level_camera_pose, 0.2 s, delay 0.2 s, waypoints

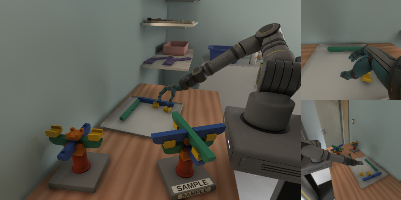R 78 384 826, -46 78 -43, -69 0 73, 46, tips 13 10 105, 17 69 105, 4 69 106. Base. Camera 492, 1 42 91, 100 -2 0
R519596456454578457431500573046t500500500i500500500m500500500 B500500500

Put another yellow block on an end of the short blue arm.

B498430499
